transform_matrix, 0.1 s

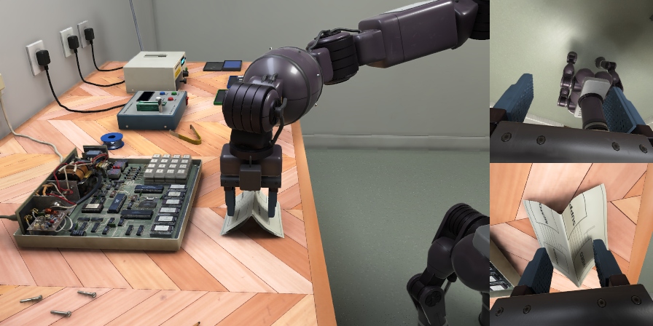R 835 -8 841, 0 0 -100, -94 34 0, 56. L 510 242 1068, 0 0 -100, 0 -100 0, 94. Camera 1008 540 1229, -25 -85 -47, -96 29 -1
right matrix: -0.343 -0.939 0.000 0.835 -0.939 0.343 -0.004 -0.008 0.004 -0.001 -1.000 0.841; gripper: 0.056
left matrix: 1.000 -0.001 0.000 0.510 -0.001 -1.000 0.000 0.242 0.000 0.000 -1.000 1.068; gripper: 0.094

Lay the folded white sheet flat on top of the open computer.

right matrix: -0.343 -0.939 0.000 0.842 -0.939 0.343 -0.004 0.009 0.004 -0.001 -1.000 0.838; gripper: 0.018
